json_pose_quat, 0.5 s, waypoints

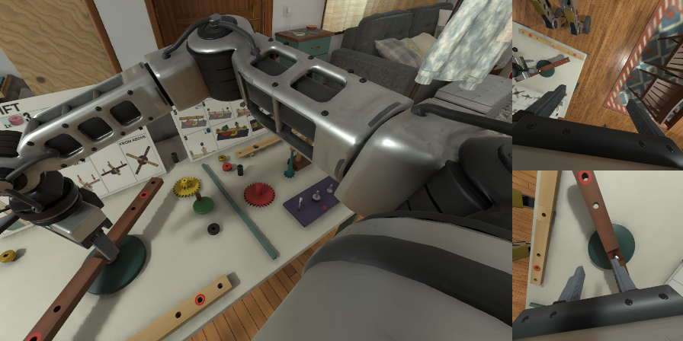R 439 14 125, 1 0 -100, 92 39 1, 48. L 340 406 546, 0 0 -100, 0 100 0, 110. Base. Head -45 44. Camera 98 -58 501, 51 -51 -69, -71 -71 0
{"right": {"position": [0.439, 0.014, 0.125], "rotation": [0.004, 0.550, 0.835, 0.004], "gripper": 0.048}, "left": {"position": [0.340, 0.406, 0.546], "rotation": [0.000, -0.001, 1.000, 0.000], "gripper": 0.110}, "base": [0.000, 0.000, 0.000], "head": [-0.784, 0.762]}

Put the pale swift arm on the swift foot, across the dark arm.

{"right": {"position": [0.343, 0.038, 0.123], "rotation": [0.004, 0.694, 0.720, 0.002]}, "head": [-0.781, 0.762]}
